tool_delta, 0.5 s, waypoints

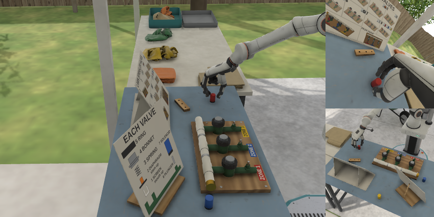R 262 824 1545, 0 100 0, -88 0 47, 38, tips 21 37 176, 33 96 178, 9 96 178, -14 57 94, -30 56 84. Base. Camera 1723, -1 51 86, 100 1 0

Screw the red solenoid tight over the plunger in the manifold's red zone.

R500500500500500500487t500506500i500492500m500493500r500500500l500500499 B500500500
